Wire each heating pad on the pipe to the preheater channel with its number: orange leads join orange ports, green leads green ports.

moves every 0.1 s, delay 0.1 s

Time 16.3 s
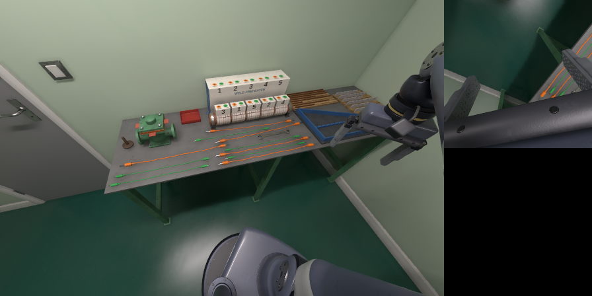C552 R591585313501600500414501551110e546528240 E530552

hold
B502500503
B508499512
B516498523
B524497534
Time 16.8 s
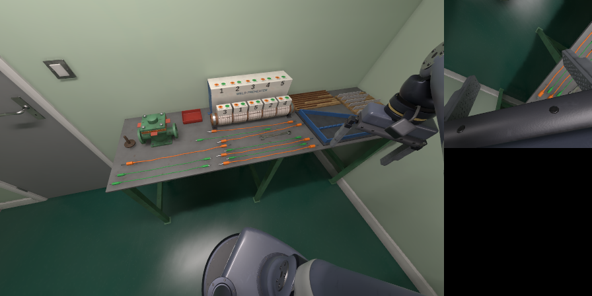C552 R591585313501600500414501551110e546528239 E530552

B530497545
R501500501 B536496554
B542496562
B546496568
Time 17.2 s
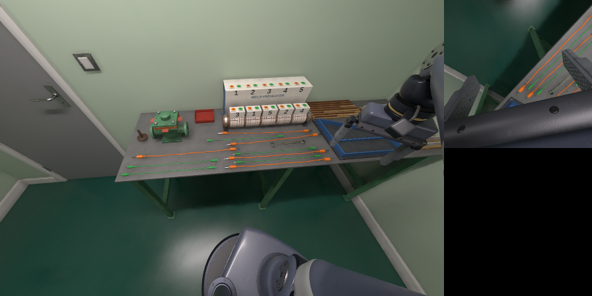C552 R591585313501600500414501551110e545528238 E530552

B550496574
B552496577
B553496577
B552496576
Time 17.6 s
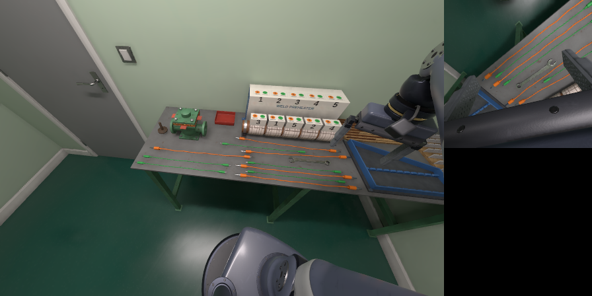C552 R590585313501600500414501551110e545528237 E530552

B550496574
B547496571
B544497565
B538497556
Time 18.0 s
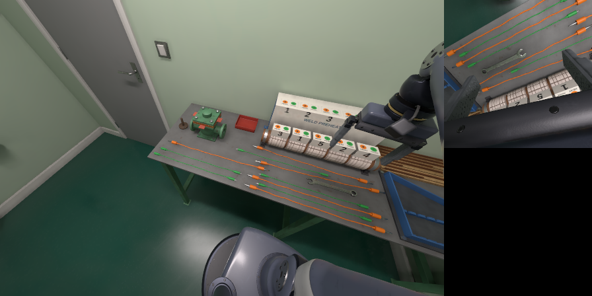C552 R590585313501600500414501551110e545528237 E530552

B533497548
B526497538
B519497528
B511498517
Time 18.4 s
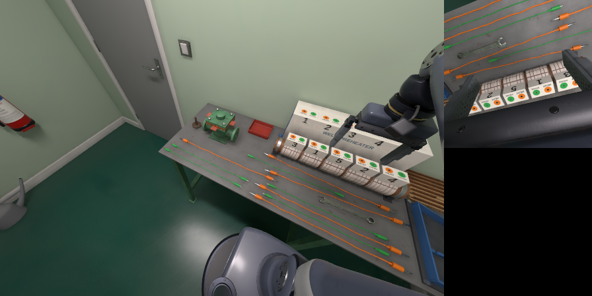C552 R590585313501600500414501551110e546528238 E530552

hold
hold
hold
hold
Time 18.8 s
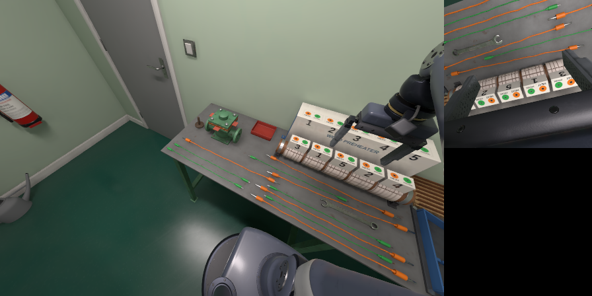C552 R591585313501600500414501551110e547528240 E530552

hold
E488498
E464493
E439487
E429485
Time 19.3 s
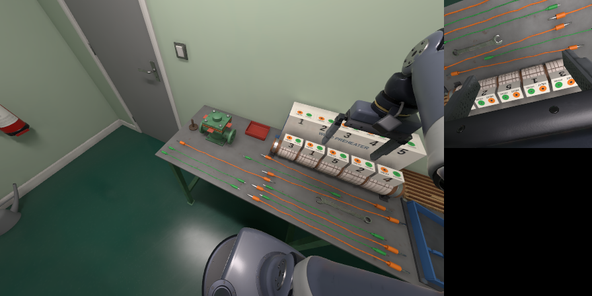C552 R584585320501600500410501543110e546528243 E526551

E442488
hold
hold
hold
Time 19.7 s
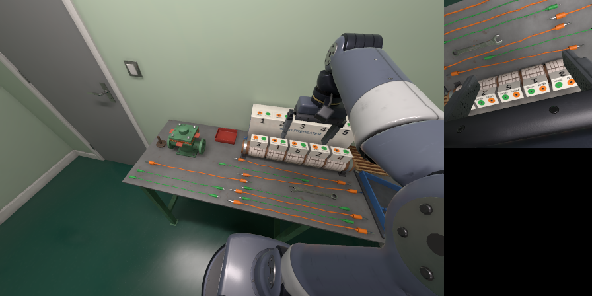C549 R562586337501600500402501522110e542529253 E513548

hold
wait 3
R500502500
R500509500e500509500
R501517499e500518500
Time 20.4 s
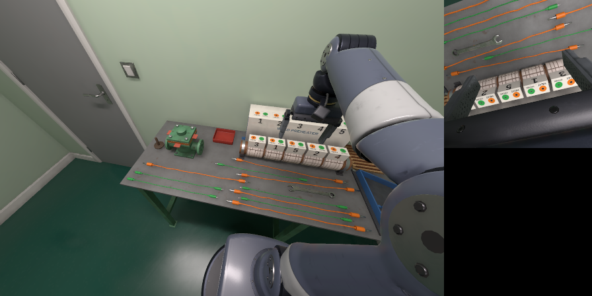C549 R561587337501600500402501521110e542529254 E512548

R501523499e500522500
R500525500e500521500
R500523500e500521500
R501520499e500521500
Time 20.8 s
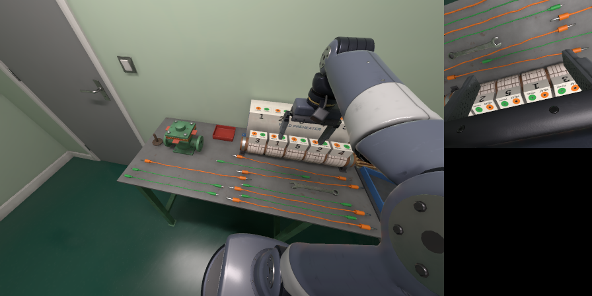C549 R561588337501600500402501521110e542529254 E512548

R501520499e500521500
R500518500e500520500
R500511500e500518500
hold
